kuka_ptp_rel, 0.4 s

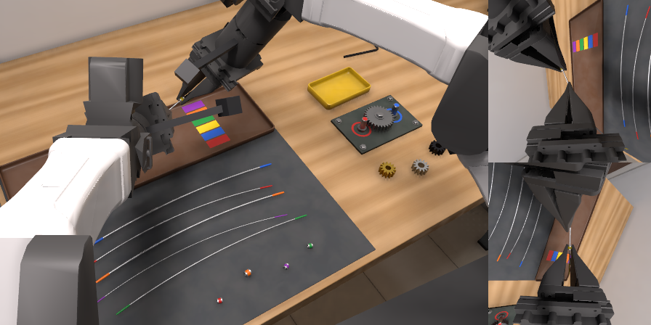R joints 29 44 47 62 79 96, 515 38 201, 31 38 -87, 83 34 44, 7. L joints 23 6 115 9 92 111, 493 73 198, 71 -28 -64, -69 -10 -72, 0. Camera 6 203 713, 55 -30 -78, -41 -91 5

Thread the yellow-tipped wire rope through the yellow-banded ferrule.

R: PTP_REL {A1 -4.15, A2 12.29, A3 -19.37, A4 8.48, A5 -1.08, A6 -1.13}
R: GRIP(0.0)
L: PTP_REL {A1 -0.61, A2 11.36, A3 -11.29, A4 0.73, A5 -2.95, A6 -1.87}
